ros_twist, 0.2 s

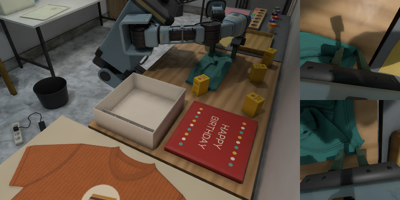R 596 31 16, -1 -4 -100, 32 95 -4, 33. L 469 76 16, 3 -4 -100, 32 95 -3, 35. Base. Camera 341 -1284 683, -16 75 -64, 98 20 0

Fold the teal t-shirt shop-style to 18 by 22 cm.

right_twist: {linear: {x: 0.000, y: -0.002, z: -0.002}, angular: {x: -0.01, y: -0.01, z: 0.00}}
right_gripper: {position: 0.030}
left_twist: {linear: {x: 0.003, y: 0.000, z: -0.002}, angular: {x: 0.00, y: 0.00, z: 0.00}}
left_gripper: {position: 0.030}
cmd_vel: {linear: {x: 0.000, y: 0.000}, angular: {z: 0.00}}
